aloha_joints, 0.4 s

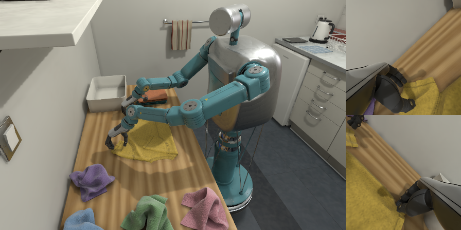R joints 44 16 -32 81 13 -71 29, 618 -176 16, 0 0 -100, 100 0 0, 0, tips 13 42 124, 21 48 125, 4 51 126. L joints 79 14 -87 55 45 -53 55, 681 112 36, 0 0 -100, -100 0 0, 44, tips 15 -17 124, 21 -76 125, 4 -76 125. Torso joints 277. Base. Camera 584 962 772, -18 -81 -56, -98 21 0
[1.381, 0.249, -1.514, 0.962, 0.783, -0.924, 0.962, 0.46, 0.015, -0.017, 0.124, 0.021, -0.076, 0.125, 0.004, -0.076, 0.125, 0.762, 0.282, -0.562, 1.413, 0.230, -1.234, 0.511, 0.00, 0.013, 0.042, 0.124, 0.021, 0.048, 0.125, 0.004, 0.051, 0.126, 0.277, 0.000, 0.000, 0.000]

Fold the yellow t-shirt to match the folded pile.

[1.353, 0.253, -1.518, 0.958, 0.759, -0.901, 0.976, 0.46, 0.015, -0.018, 0.125, 0.021, -0.076, 0.126, 0.004, -0.076, 0.125, 0.759, 0.282, -0.563, 1.403, 0.228, -1.226, 0.511, 0.00, 0.021, 0.082, 0.100, 0.018, 0.024, 0.111, 0.005, 0.037, 0.118, 0.277, 0.000, 0.000, 0.000]
